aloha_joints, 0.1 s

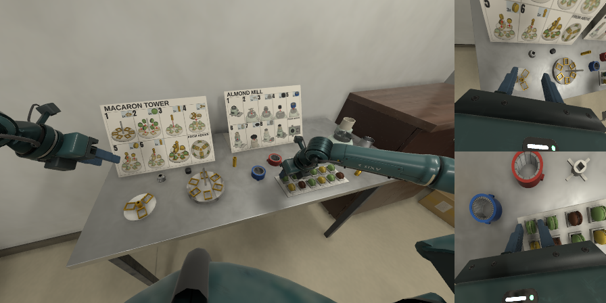R joints 72 69 -89 111 -119 60 44, 483 -319 42, 40 3 -92, 10 -100 1, 30. L joints 39 49 -13 119 -114 99 30, 477 269 215, 49 -26 -83, -20 -96 19, 49. Torso joints 344. Base. Camera 114 -14 503, 76 -13 -63, -17 -99 0
[0.681, 0.861, -0.225, 2.083, -1.982, 1.728, 0.529, 0.45, 1.254, 1.204, -1.546, 1.938, -2.071, 1.051, 0.763, 0.27, 0.344, 0.000, 0.000, 0.000]

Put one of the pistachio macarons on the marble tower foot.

[0.706, 0.930, -0.310, 2.085, -2.059, 1.745, 0.590, 0.45, 1.235, 1.195, -1.556, 1.924, -2.091, 1.027, 0.770, 0.27, 0.344, 0.000, 0.000, 0.000]
